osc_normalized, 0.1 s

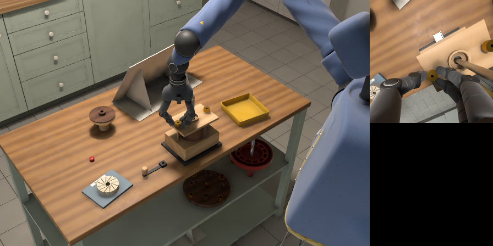R 675 -52 1020, 1 0 -100, -81 -58 -1, 18, tips 0 -22 176, 15 19 178, -15 19 177. Camera 23 1093 2122, 36 -67 -64, -87 -49 1

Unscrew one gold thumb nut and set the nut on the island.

[-0.004, -0.003, 0.000, -0.001, 0.008, -0.290, 0.71, 0.000, 0.000, 0.000, 0.000, 0.000, 0.000, 0.000, 0.000, 0.000]
